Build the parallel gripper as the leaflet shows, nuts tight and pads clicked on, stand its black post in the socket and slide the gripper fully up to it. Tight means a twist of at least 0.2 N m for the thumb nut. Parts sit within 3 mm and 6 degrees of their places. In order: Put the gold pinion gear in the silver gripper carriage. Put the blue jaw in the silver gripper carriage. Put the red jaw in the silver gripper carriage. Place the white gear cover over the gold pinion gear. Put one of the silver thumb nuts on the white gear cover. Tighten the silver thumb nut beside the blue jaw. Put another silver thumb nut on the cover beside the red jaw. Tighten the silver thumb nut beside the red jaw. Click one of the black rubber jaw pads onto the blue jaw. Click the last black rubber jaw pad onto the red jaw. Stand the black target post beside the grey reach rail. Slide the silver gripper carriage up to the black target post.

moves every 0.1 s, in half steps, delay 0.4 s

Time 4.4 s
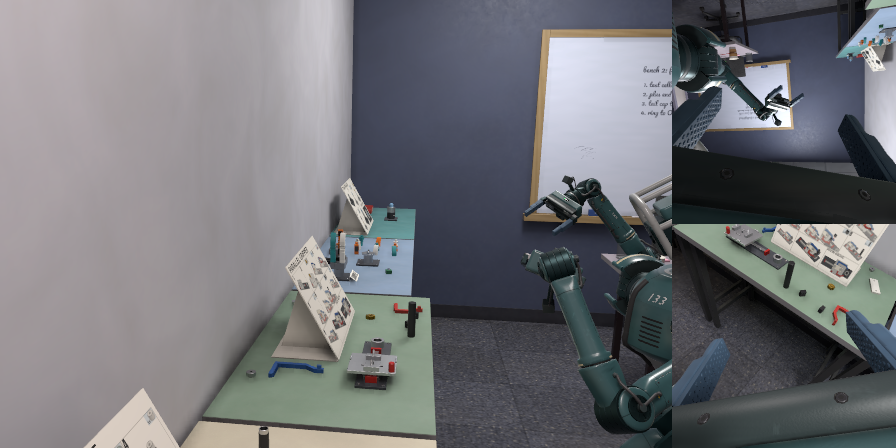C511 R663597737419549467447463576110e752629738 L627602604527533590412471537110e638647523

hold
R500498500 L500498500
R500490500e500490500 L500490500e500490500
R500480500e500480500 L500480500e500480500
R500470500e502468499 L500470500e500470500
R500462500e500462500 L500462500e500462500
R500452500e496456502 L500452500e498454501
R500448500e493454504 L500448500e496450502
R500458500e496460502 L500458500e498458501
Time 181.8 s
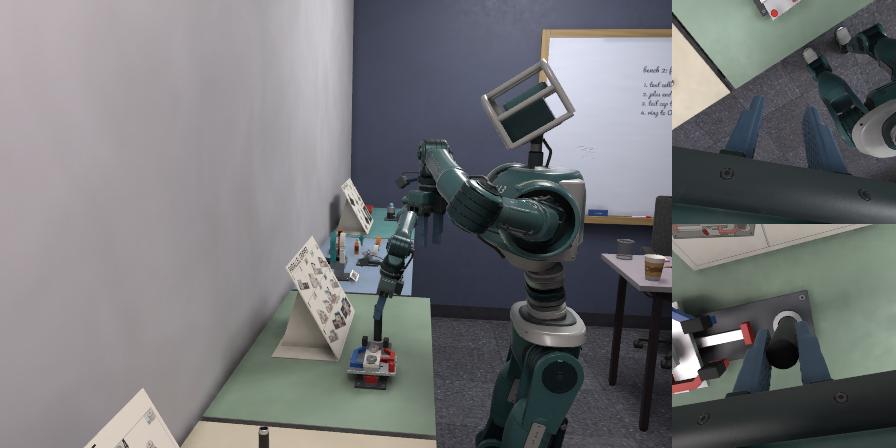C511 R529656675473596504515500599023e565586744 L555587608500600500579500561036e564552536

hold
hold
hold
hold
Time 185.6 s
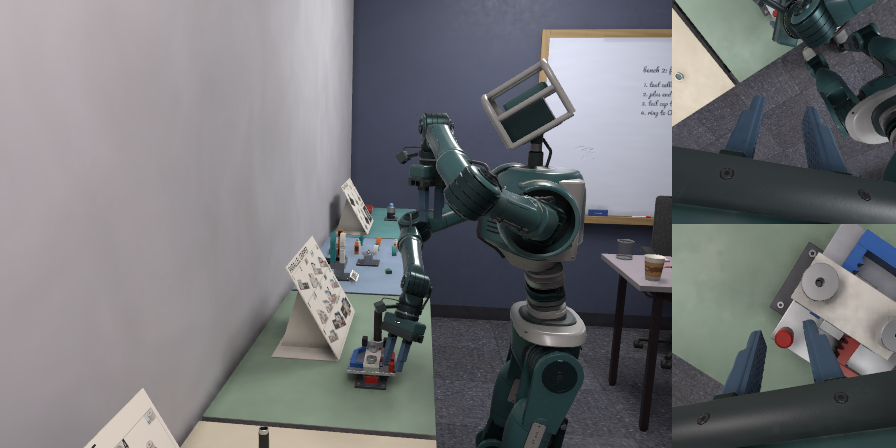C511 R535668615473594479441501581036e558595699 L555572608500600500579500561036e564546539

hold
hold
hold
hold
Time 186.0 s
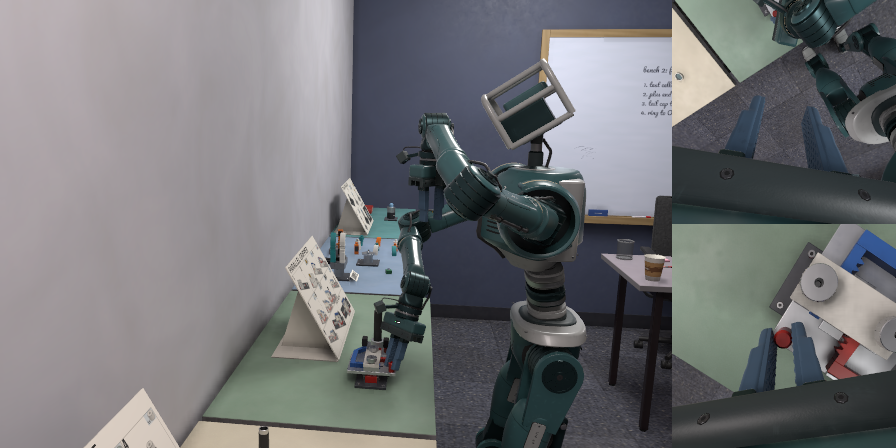C511 R535668615473594479441501581016e558595699 L555572608500600500579500561036e564546539

hold
R505500529
R511500559
R516500577
R516500579501500497500
R518500578e501484571
R518500573
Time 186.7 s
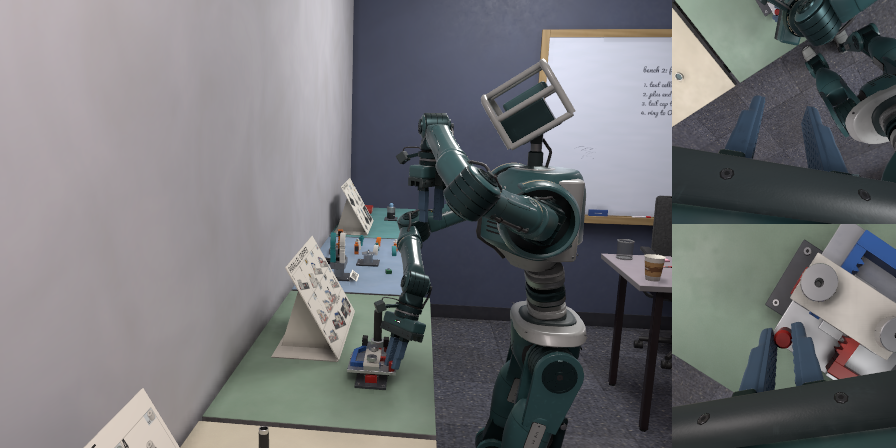C511 R536668620472594478441501581015e557595704 L554572607500600500579500561036e564546539

R516500555
R514500533
R512500521
R511500519
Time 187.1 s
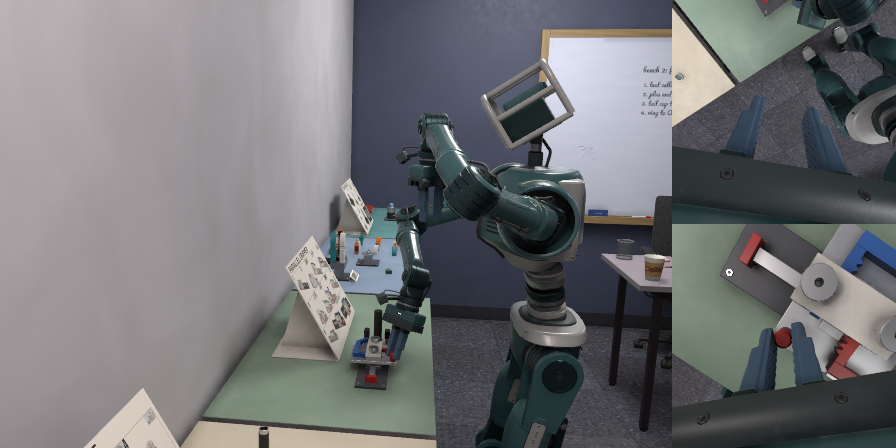C511 R537668633471593478441501581015e558593716 L554572608500600500579500561036e564546539

R512500514
hold
hold
R510500506
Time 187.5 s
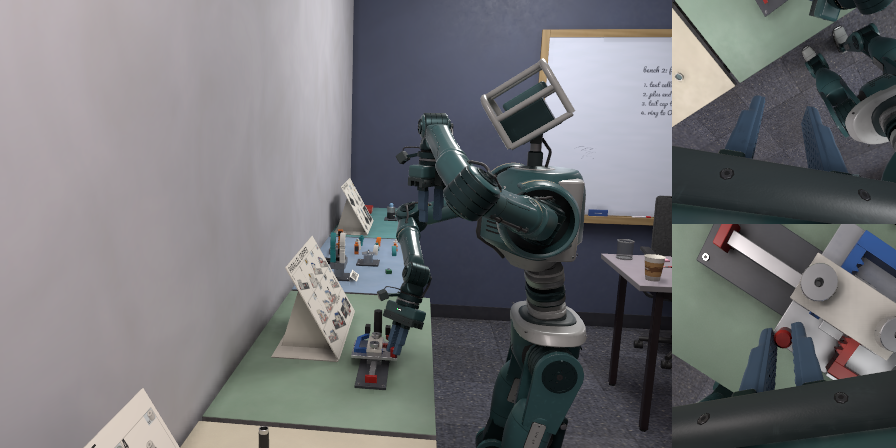C511 R538668640471593478441501581015e559592724 L554572608500600500579500561036e564546539

R510500502503502496514
hold
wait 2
R498496501
R498464501
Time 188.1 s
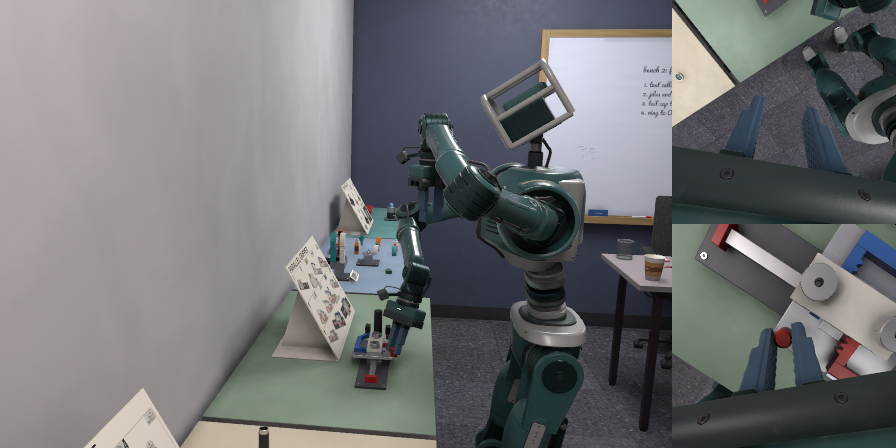C511 R539669640472594479441501581023e559592723 L555572608500600500579500561036e564546539

R500430500500500500530
R500402500
R500392500e489434510
R497396499
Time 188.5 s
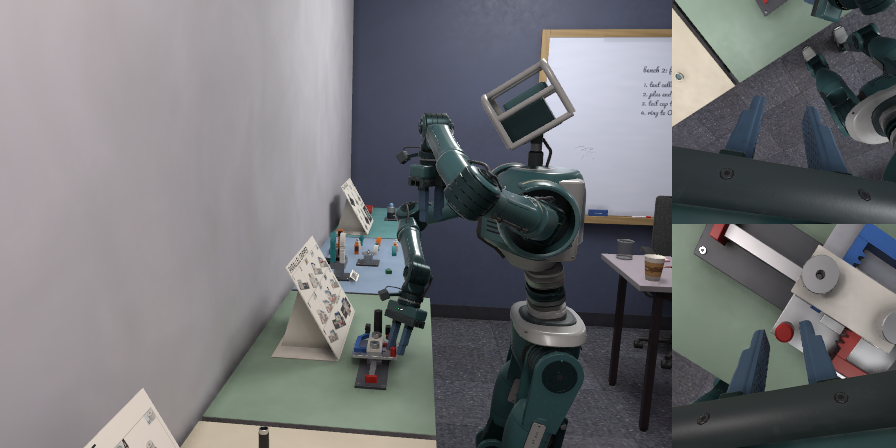C511 R539668640472594479441501581029e559592723 L555572608500600500579500561036e564546539

R499416498
R500452500
R500484500
hold
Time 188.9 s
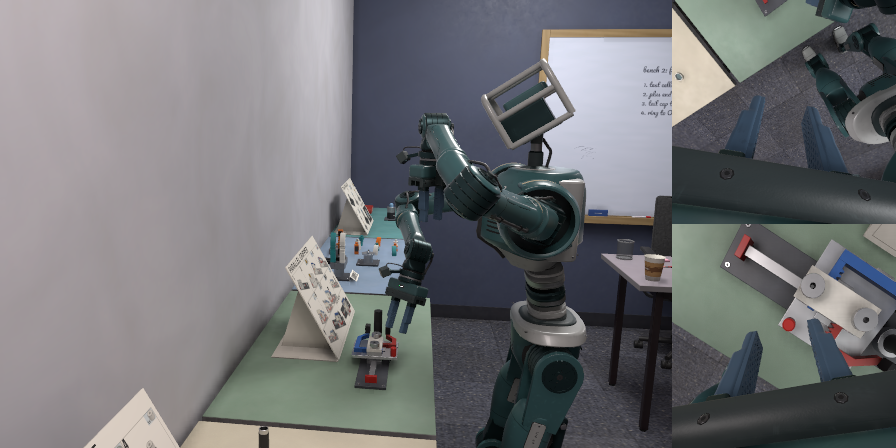C511 R539650640472594479441501581048e557581726 L555572608500600500579500561036e564546539

hold
hold
hold
hold
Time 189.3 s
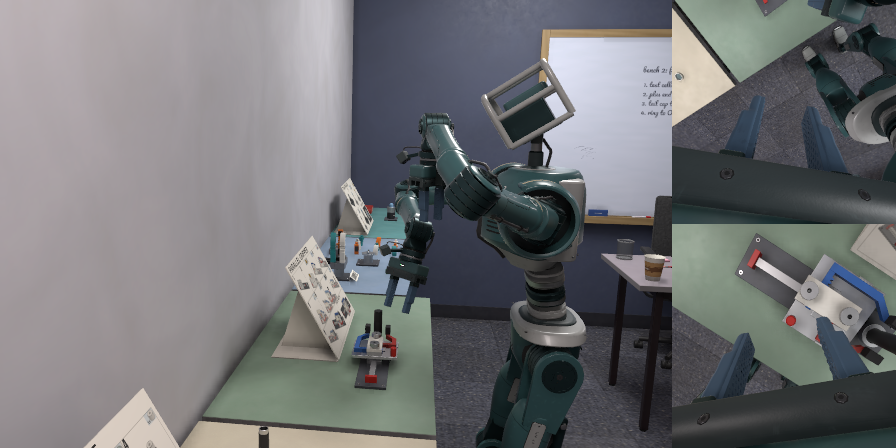C511 R539638640473594479441501581059e556575727 L555572608500600500579500561036e564546539

hold
hold
hold
hold
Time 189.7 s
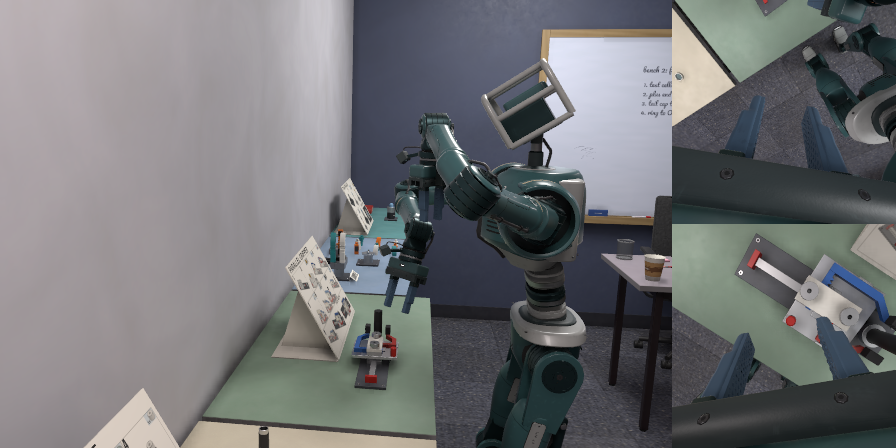C511 R539638640473594479441501581059e556575727 L555572608500600500579500561036e564546539

hold
hold
hold
hold
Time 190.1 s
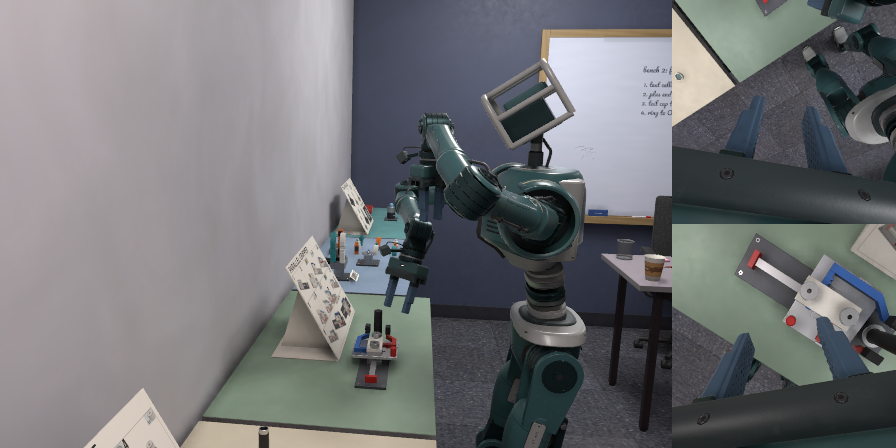C511 R539638640473594479441501581059e556575727 L555572608500600500579500561036e564546539

done
